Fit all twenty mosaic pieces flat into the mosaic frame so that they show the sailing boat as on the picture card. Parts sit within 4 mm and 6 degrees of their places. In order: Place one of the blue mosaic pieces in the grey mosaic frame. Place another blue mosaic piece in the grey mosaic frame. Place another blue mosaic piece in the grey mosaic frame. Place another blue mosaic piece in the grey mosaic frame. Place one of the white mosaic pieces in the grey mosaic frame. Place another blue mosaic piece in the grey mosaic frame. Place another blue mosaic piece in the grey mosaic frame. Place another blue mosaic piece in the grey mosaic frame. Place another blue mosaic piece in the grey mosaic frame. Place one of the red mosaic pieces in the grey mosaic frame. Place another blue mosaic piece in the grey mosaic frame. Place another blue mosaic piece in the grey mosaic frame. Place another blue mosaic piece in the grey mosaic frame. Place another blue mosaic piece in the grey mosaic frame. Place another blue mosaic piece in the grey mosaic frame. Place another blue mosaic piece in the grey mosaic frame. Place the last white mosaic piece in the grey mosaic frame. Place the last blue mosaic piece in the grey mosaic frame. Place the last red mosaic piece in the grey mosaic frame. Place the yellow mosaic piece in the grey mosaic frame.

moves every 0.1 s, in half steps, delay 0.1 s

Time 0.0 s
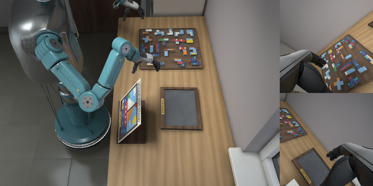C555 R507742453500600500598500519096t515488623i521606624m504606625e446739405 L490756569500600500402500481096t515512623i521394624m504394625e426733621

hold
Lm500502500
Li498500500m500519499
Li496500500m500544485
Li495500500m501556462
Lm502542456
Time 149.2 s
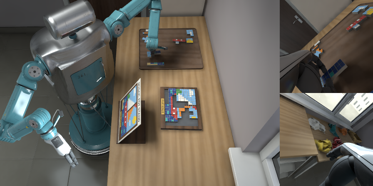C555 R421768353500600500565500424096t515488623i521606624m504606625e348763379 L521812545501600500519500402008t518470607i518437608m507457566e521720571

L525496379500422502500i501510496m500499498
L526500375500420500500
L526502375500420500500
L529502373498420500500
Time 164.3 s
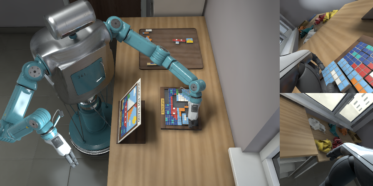C555 R421768353500600500565500424096t515488623i521606624m504606625e348763379 L568818421496600500505500600025t517480607i516426608m507455563e528766498

L498508502
L495504503t499487496i502514495
L497504503
L500508502
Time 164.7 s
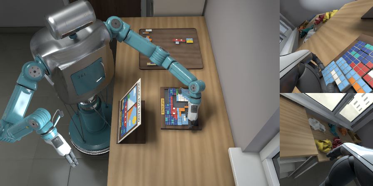C555 R421768353500600500565500424096t515488623i521606624m504606625e348763379 L568820421496600500505500600025t516480607i516426608m507455563e528767499

L500508498
L498506498
L498504498
hold
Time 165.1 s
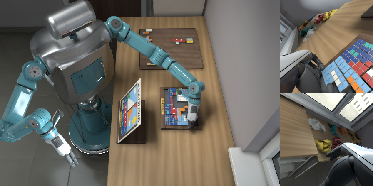C555 R421768353500600500565500424096t515488623i521606624m504606625e348763379 L568821421496600500505500600025t516480607i516426608m507455563e528767498

L500500500
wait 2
Lt500493498i501507498
L500502500t500501500i500501500
Li500499500
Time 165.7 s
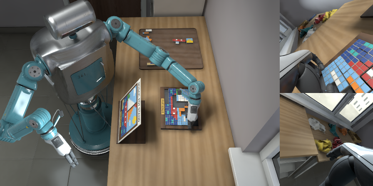C555 R421768353500600500565500424096t515488623i521606624m504606625e348763379 L568821421496600500505500600026t515481607i516426608m507455563e528767498

Lt500502500i500498500
Lt499502500i499497500
Lt499503502i499497500
Li499497500
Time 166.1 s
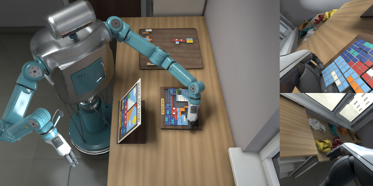C555 R421768353500600500565500424096t515488623i521606624m504606625e348763379 L568821421496600500505500600030t515484607i516423607m507455563e528767498

Lt500501501i499497501
L500500500
L500498500
L500490500i500498500
L500478500
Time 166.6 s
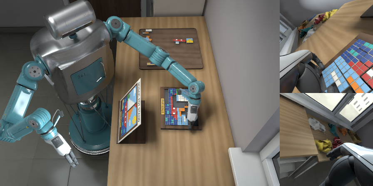C555 R421768353500600500565500424096t515488623i521606624m504606625e348763379 L568821421496600500505500600032t515485609i516421608m507455563e528767498

L500474500i500500501m500501504
Li500501501m500500506
Lt501500499m500500506
Lm500500506
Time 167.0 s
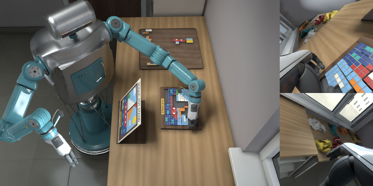C555 R421768353500600500565500424096t515488623i521606624m504606625e348763379 L568817421496600500505500600032t515485608i516420609m507456568e528766499

Lm500501505
L500498502t500498499i500503499m500501504
L493492513500498500500t500498500
L483486531500494500500t500499499i500502499
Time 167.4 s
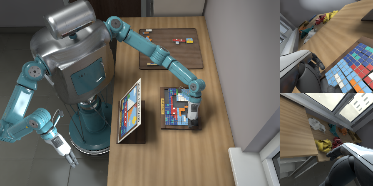C555 R421768353500600500565500424096t515488623i521606624m504606625e348763379 L567817421496600500505500600029t516484607i516422608m507457574e529767501

L466488560500492498500t500497499i500503499
L452492585500490498500t500500499i500500499
L442496604500490498500e502510646
L438500611500490498500i500499500
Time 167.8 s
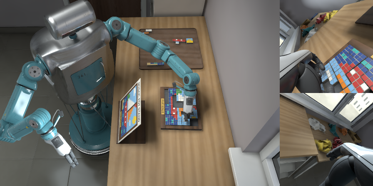C555 R421768353500600500565500424096t515488623i521606624m504606625e348763379 L560815435498600500499500600027t516482606i516424607m507457574e530771526

L437502615500490498500
L440500618500490498500
L444500621500490500500
L446500619500488500500
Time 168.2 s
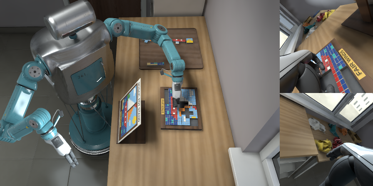C555 R421768353500600500565500424096t515488623i521606624m504606625e348763379 L547815459501600500491500600028t516483606i516424607m507457574e527760556

L450500614500490500500
Re500500500 L452500610502492502500e495304540
L457500607502492502500
L464498607500490502500
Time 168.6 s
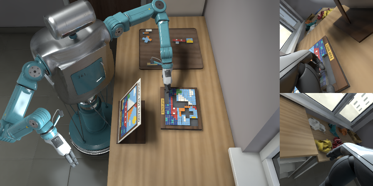C555 R421768353500600500565500424096t515488623i521606624m504606625e348763379 L537815483501600500484500599028t516483606i516424607m507457574e524724567

L462500606500490502500
L464500607500490502500
L463502610502490502500
L463504619502490502500
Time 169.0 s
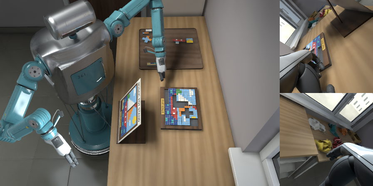C555 R421768353500600500565500424096t515488623i521606624m504606625e348763379 L529814505501600499477501597028t516483606i516424607m507457574e511712578

L463504625502490502500
L467504628502488500500
L469502628502488500500
L471502629502488502500
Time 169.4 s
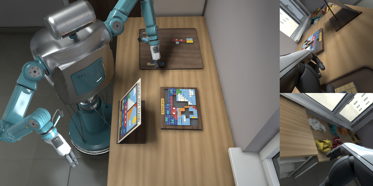C555 R421768353500600500565500424096t515488623i521606624m504606625e348763379 L522814531501600499469501595028t516483606i516424607m507457574e493705586

L475502630502490502500
L477502628502490500500
L479502629502490500500
L483506629502488500500
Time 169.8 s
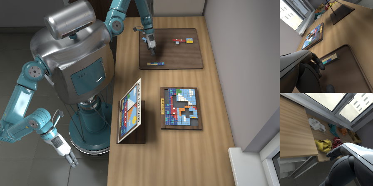C555 R421768353500600500565500424096t515488623i521606624m504606625e348763379 L516815558501600499462501592028t516483606i516424607m507457574e484700587

L485510628502488500500
L488518616502490500500
L490522598502492502500
L494520570502492502500
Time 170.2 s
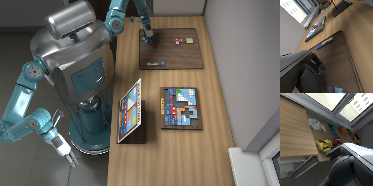C555 R421768353500600500565500424096t515488623i521606624m504606625e348763379 L513817584500600500455500589028t516483606i516424607m507457574e483706590

L498514545
L499508520
hold
hold
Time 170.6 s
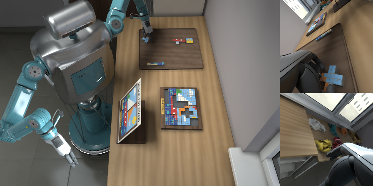C555 R421768353500600500565500424096t515488623i521606624m504606625e348763379 L513820592500600500452500588028t516483606i516424607m507457574e483709591

hold
L500504498
L500510498500498498500
L500516498
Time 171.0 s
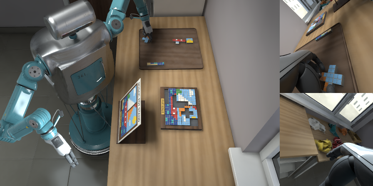C555 R421768353500600500565500424096t515488623i521606624m504606625e348763379 L513820592500600500452500588028t516483606i516424607m507457574e483710592

L500518498
L500512500
hold
L500500500
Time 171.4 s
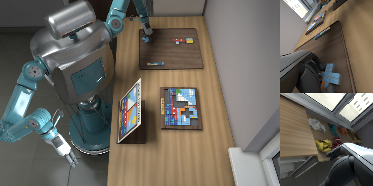C555 R421768353500600500565500424096t515488623i521606624m504606625e348763379 L513823592500600500451500587028t516483606i516424607m507457574e483712592

hold
hold
Lt501495500i501505500
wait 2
Lt500497500i500505500
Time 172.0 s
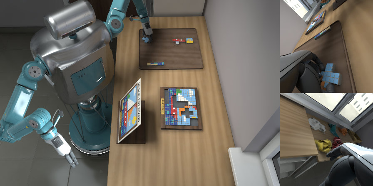C555 R421768353500600500565500424096t515488623i521606624m504606625e348763379 L513823592500600500451500587022t517479607i517428607m507457574e483712592

Lt500501500i500502500
Lt500497499i501505498m500500498
Lt500495498i501506497m500500497
Lt500497499i500503499m500500497
L500486500t500495499i500505499m500500497
